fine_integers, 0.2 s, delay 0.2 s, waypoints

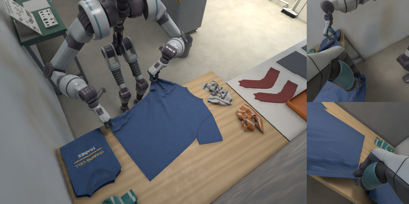R 488 -416 855, 0 0 -100, 100 0 0, 0, tips 20 54 153, 32 63 155, 6 61 153. L 361 51 880, 0 0 -100, -3 100 0, 1, tips 20 -44 154, 28 -65 155, 5 -65 155. Base. Camera 1143 -495 1971, -46 32 -83, 57 82 0
48825,-41574,85495,22228,22176,50,0,1968,5370,15289,3155,6317,15517,631,6101,15314,36106,5124,87993,476,-31394,-10,52,2045,-4371,15441,2786,-6475,15535,543,-6450,15479,0,0,0

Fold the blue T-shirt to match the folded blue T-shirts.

48783,-41612,85575,22237,22183,24,32,2477,8139,14051,2820,4153,14544,675,5479,14983,36142,5146,88028,565,-31454,35,0,2474,-7759,14054,2877,-4149,14576,644,-5467,14977,0,-1,0
